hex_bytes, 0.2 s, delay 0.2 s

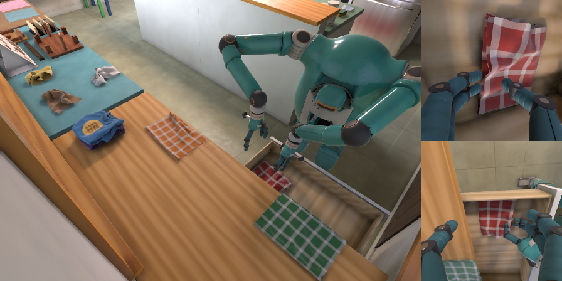R 207 889 795, 6 99 -10, 72 3 69, 109, tips 0 -64 146, 12 62 147, -12 62 147. L 345 1057 755, -28 93 -25, -68 -37 -64, 30, tips 0 24 146, 12 -23 147, -12 -23 147. Base. Camera 1761, 0 74 67, 100 0 0

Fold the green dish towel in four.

80080080080080080022680080080080080080080080080083F85570786A80C7E9BEC8008008008007F38018007E6801800800800
